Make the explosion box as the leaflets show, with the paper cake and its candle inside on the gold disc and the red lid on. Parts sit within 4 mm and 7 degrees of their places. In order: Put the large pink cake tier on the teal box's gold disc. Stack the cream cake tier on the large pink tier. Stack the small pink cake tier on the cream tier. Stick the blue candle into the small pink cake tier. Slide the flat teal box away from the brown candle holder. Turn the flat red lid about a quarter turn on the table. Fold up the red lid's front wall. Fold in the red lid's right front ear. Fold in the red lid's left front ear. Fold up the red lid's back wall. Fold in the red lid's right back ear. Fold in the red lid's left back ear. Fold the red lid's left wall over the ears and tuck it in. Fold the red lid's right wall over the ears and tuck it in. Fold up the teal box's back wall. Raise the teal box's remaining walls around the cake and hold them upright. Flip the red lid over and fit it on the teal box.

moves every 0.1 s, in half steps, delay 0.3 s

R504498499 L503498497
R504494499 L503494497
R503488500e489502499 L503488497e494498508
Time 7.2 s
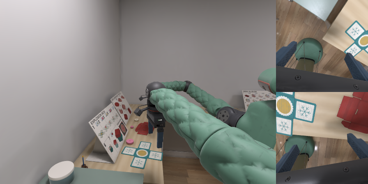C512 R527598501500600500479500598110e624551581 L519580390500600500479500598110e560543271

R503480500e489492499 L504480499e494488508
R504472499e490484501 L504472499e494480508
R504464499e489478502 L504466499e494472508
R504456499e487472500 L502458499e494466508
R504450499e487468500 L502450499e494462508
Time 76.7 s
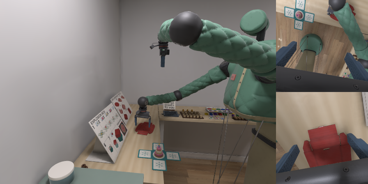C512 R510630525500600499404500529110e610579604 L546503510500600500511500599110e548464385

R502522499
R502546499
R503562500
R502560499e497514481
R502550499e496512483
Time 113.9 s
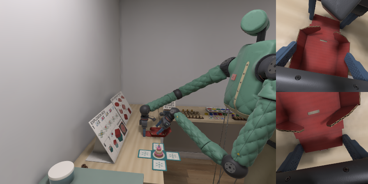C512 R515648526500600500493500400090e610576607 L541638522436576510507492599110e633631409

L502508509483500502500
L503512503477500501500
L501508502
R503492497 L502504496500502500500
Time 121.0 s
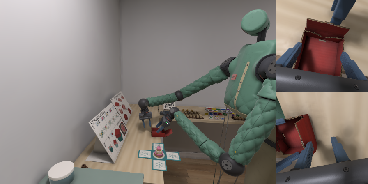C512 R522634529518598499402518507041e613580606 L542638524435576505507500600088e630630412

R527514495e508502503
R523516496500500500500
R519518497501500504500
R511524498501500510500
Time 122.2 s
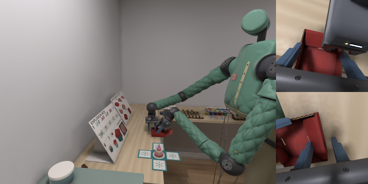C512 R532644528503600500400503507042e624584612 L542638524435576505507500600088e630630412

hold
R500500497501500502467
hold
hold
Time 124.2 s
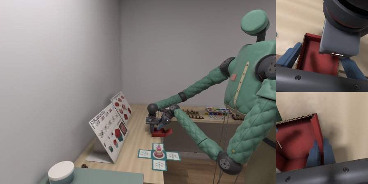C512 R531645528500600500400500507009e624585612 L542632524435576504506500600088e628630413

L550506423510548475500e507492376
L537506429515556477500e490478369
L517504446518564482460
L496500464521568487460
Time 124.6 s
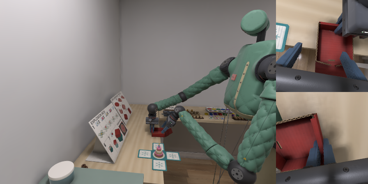C512 R531645528500600500400500507009e624585612 L551632513443581514520497598088e634631398

L471496485520570499460
L454494502519570507460
L442492518515570514480
L435490529511568519500
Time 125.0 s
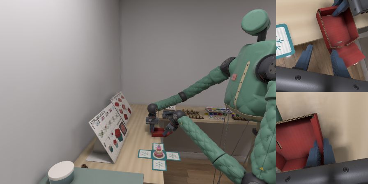C512 R531645528500600500400500507009e625584612 L554633501469583547562480576031e630626371

L431490543507566523500
L436492552504564526500
L446494562501560526500
L457502563500554521500
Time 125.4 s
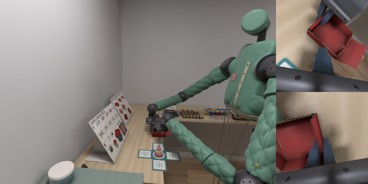C512 R531645528500600500400500507009e625584613 L542633505489575565592484535000e613614361

L477510546499534514500
L494518518
L504520502
L503518497
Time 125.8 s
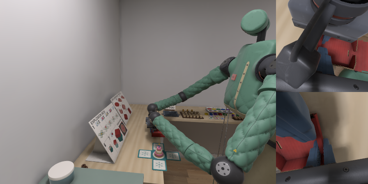C512 R531645528500600500400500507009e625584613 L531633518504574567600499496000e594605371

L502516499
L502516499500500500500
L502518499
hold
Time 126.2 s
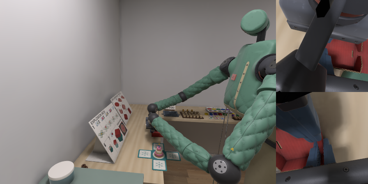C512 R531645528500600500400500507009e625584613 L531637519504574567600501494000e593605373

hold
R500498500500500500500
hold
hold
hold
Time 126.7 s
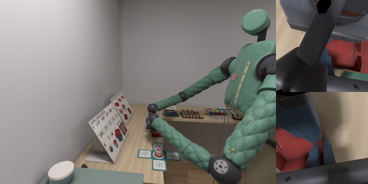C512 R531645528500600500400500507009e625584612 L531637519504574568600501494000e593605373

R502498499
hold
hold
hold
R502498499500500500505
L503520500
hold
L503522500
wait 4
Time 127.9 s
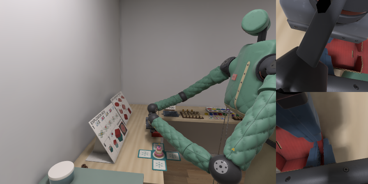C512 R531646528500600500400500507014e625584612 L531637519504574568600501494000e593605373

hold
L503518500
hold
hold
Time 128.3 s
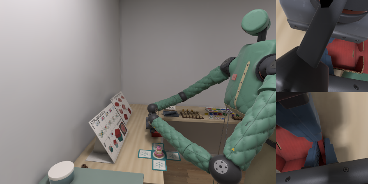C512 R531646528500600500400500507014e625584612 L531637519504574568600501494000e593605373

hold
hold
R502496499500500500528
hold
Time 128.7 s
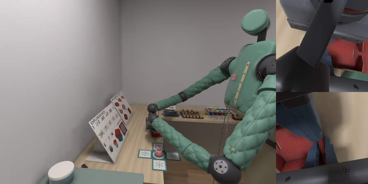C512 R531646528500600500400500507014e625584613 L531637519504574568600501494000e593605374

hold
hold
R502494499 L503514500
R503476500 L503494500
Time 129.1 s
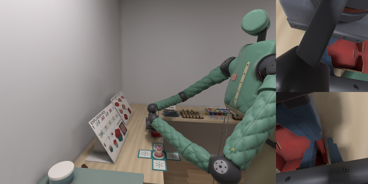C512 R531645528500600500400500507037e625584613 L531637519504574567600501494000e593605374

R504452502 L503476500
R504432507 L503472500
R508422512500504500500
R529426515497522508500
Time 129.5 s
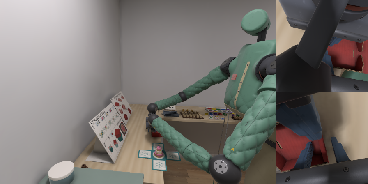C512 R531644528500600500400500507042e625584613 L531637519504574567600500494000e593605374

R553440515493542516500 L507494499498500501500
R566456509488560523500 L525496505489500502500
R569468501484570524500 L541502515480500501500
R567482492481574521500 L533530520484500500500
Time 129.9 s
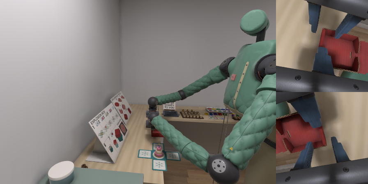C512 R533630531498600499401498513042e626580618 L531634519504574567600500494000e592604373

R566490485482574518500 L514556522
R563498478480576514500 L502556511
R564506474481578511500 L501540504500500500500
R562516471481580508500 L500528497
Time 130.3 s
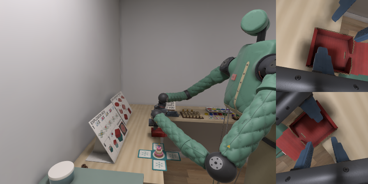C512 R547623532480598494419487557042e644583626 L537636522503581559600501494000e591604376

R555524469484580506500 L502520499
R545542469485576505500 L503514497
R529556472489566502500
R516562481493542501500
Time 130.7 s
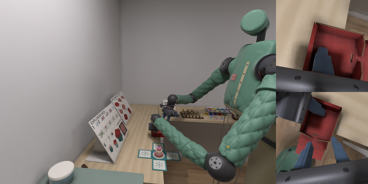C512 R559624527469595495461492592042e659593623 L537645524503581559600500494000e593606379

R501552492
R494542500500502500500
R493536498
R489520499
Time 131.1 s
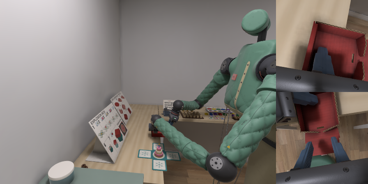C512 R566634522466594502506500600042e669606611 L537646524503580559600501494000e593607379

R482508500
R476500500
R477498498
R484496500
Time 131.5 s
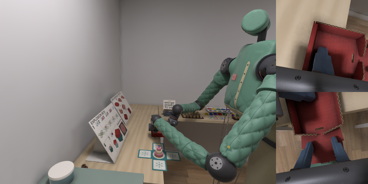C512 R564642522466594502507500600042e670608610 L537646524503580559600501494000e593607379

hold
R499494498
R500492497
R503478497
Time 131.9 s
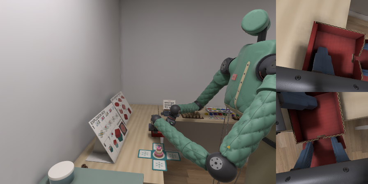C512 R560643523466594502507500600042e667608608 L537646524503580559600501494000e593607379

R506464498
R509450498
R513446500503496500500
R524458503513472502500
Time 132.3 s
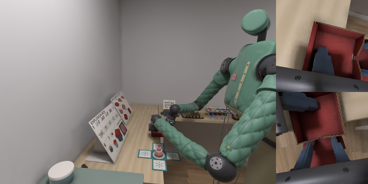C512 R560641523466594502507500600042e667608608 L537646524503580559600501494000e593607379

R536478506524444503500e486446557
R548494507531428505500e490436569
R549502505531426505500e495438562
R552506503532426504500
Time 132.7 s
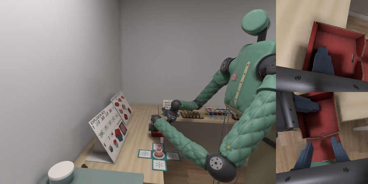C512 R562632523465594503500497600042e665605612 L537646524503580559600501494000e593607379

R551502501532428504500
R551500498531430502500
R551498498534428503500
R547498497534428503500
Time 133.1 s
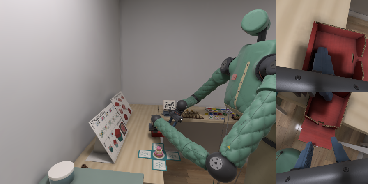C512 R572632525460592505451475584042e665592625 L537646524503581559600501494000e593607379

R541496496534430503500
R531500497528442502500
R520500496521454500500
R509502498511476501500
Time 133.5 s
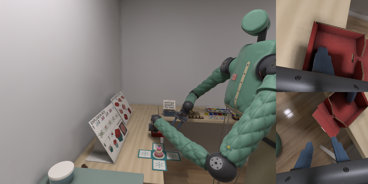C512 R582632525456589504419458542042e665582633 L537646524503580559600501494000e593607379

hold
R503500497500500500500
hold
R502502499
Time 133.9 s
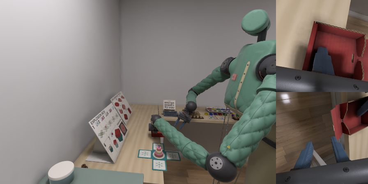C512 R586632524453588503412453506042e664577636 L537646524503580559600501494000e593607379

R496526498500500503500
R489550499502500506500
R480558498501500504500
R472544501e485510489
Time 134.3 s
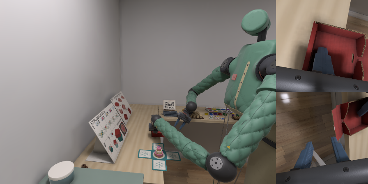C512 R586633524453588503412453506042e664577636 L537646524503580559600501494000e593607379

R466514500498500491500
R466486500500500482500
R469474500499500474500
R473472499499500472500
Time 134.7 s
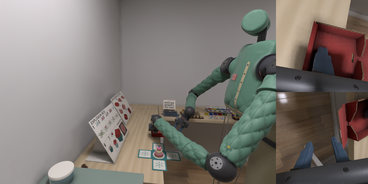C512 R581644525452587504413451506042e664581634 L537646524503580559600501494000e593607379

R477476501498500470500
R479478500497500471500
R477476498498500476500
R473474499498500483500
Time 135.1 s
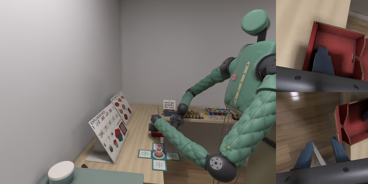C512 R575640525468595503405468506042e655579633 L537646524503580559600501494000e593607379

R469476500
R467482502500500497500
R470490499
R472496501
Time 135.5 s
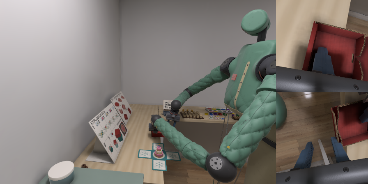C512 R570635525483599501402483507042e647577631 L537646524503580559600501494000e593607379

R472504501
R474508501
R474512501 L503510497
R477516501
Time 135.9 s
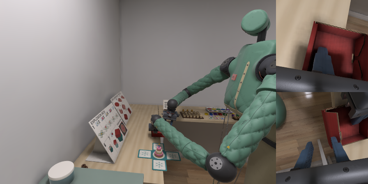C512 R563634526484599501402484507041e643577629 L537646524503580559600501494000e593607379

R482518500500500497500
R489520499499500493500
R494522500500500487500
R499526498500500484500
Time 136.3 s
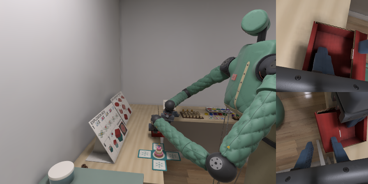C512 R559637526484599501402484507041e641578628 L537646524503580559600501494000e593607379

R500526497500500484500
R503524497500502484500
R504520499500500487500
R504514499499500493500
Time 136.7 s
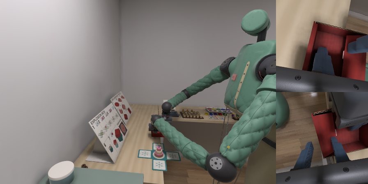C512 R557642526493600501400493507042e638579625 L537646524503580559600501494000e593607379

R504508499
hold
hold
hold
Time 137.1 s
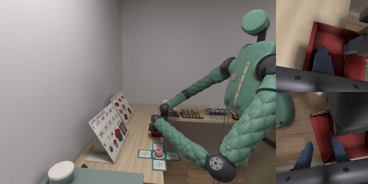C512 R557645526500600500400500507042e637581623 L537646524503580559600501494000e593607379

R502500499502500499466
hold
hold
hold
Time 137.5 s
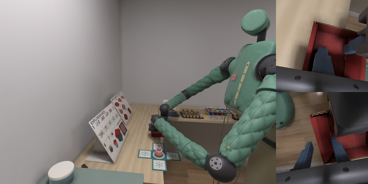C512 R557646526500600500400500507042e637581623 L537646524503580559600501494000e593607379

hold
hold
R500502497 L502494496
L501468492
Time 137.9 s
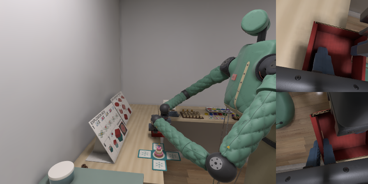C512 R557645526500600500400500507009e637581623 L537646524503580559600501494000e593607379

L498442483
L498424473500502500500
R496502498 L521436469506502500500
R486502499 L556464476517500498500
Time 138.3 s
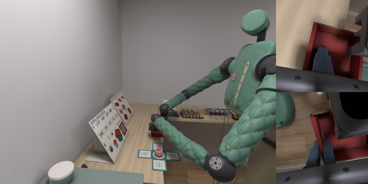C512 R557645526501600500400501507009e636581623 L537643523503581559600500494000e592606379

R472502501 L564488485520500499500
R460502503 L540498492
R459502504
R467502505
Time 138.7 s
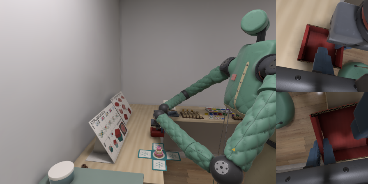C512 R555645526500600500400500507009e636581623 L543633518504577564600500494000e594605371

R477502504 L501504502
L503514503
L504520505
L504520502
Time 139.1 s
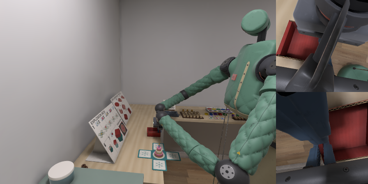C512 R548645527501600500400501507009e632581621 L546633518504575566600501493000e597607368

L503516497
L502516496
L502518496
hold
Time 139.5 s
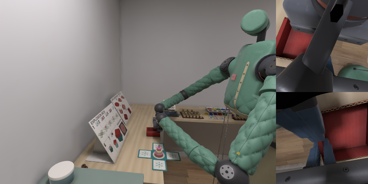C512 R547645528501600500400501507009e631581620 L546637519504575567600501493000e598608369

L502514496499500498500
hold
hold
hold
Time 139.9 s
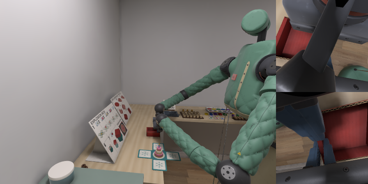C512 R547645528500600500400500507009e631581620 L546637519504574568600501493000e599608369

R502498499
hold
hold
hold
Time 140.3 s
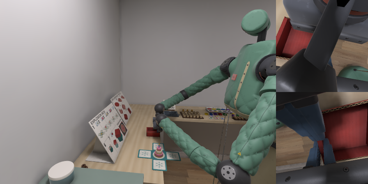C512 R547645528501600500400501507009e631581620 L546637519504573568600501493000e599608369

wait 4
R502498499500500500540
R502498499500500500540
R502498499500500500540
R502498499500500500540
R500496497500500500540
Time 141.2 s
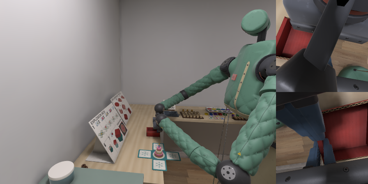C512 R547645528501600500400501507009e631581620 L546637519504573568600501493000e599608369

R500496497500500500540
hold
hold
R503492497 L503508497
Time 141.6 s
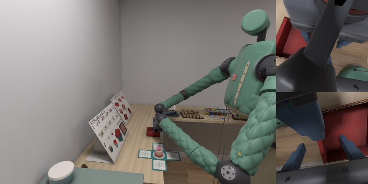C512 R547645528501600500400501507088e631581620 L546637519504573568600501493000e599608369

R503474497 L503490497
R503452500 L503470492
R504432507 L499446472
R499420511498502501500 L498432449498498501500
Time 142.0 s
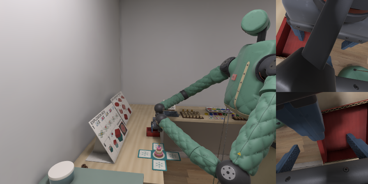C512 R547645528501600500400501507108e631581620 L546637519504573568600501493000e599608369

R475410495496508501500 L496416437497494500500
R450404472493518501500 L492404436496488498500
R436408452487534498500 L486402428496486498500
R432416448480548496500 L482414418496486498500
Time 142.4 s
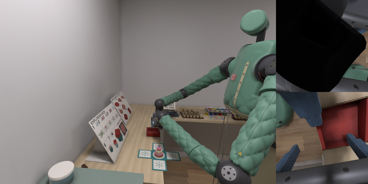C512 R547633529501600500400501508108e630577623 L545629514504574567600500494000e597605364

R432422439476556494500 L482426405494486500500
R434426432478560493500 L484438398494484500500
R439434426478562490500 L484456390496484498500
R442442420480564488500 L482476384496484498500
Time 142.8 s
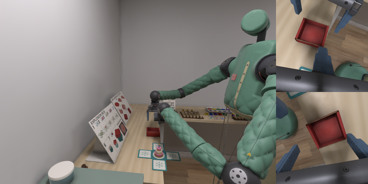C512 R537617523501600493403503525108e621576617 L543612502499576565600500502000e595598353

R447456414484564487500 L478500382494484500500
R451470405487564485500 L479522383494482500500
R456492403494562484500 L480544391497482500500
R461510402501560483500 L481558398497484500500
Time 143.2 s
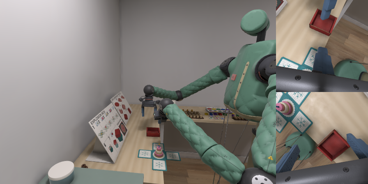C512 R521602508500597475427517566108e611581604 L538601477492579561599499514000e599590335

R469532400510554484500 L483572406497486500500
R476550405517546486500 L484580414497486500500
R483566412521540490500 L487588424497486500500
R487578417525536492500 L488592434496486501500
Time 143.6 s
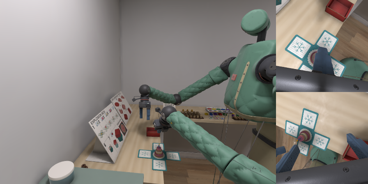C512 R512599487499596471464527589108e601586585 L534609454485580558596499526000e611584319

R491586428525530495500 L492578454496488501500
R495590436524526498500e474506411 L494562468498490501500
R499578456521520500500 L498530486
R499558472517514501500
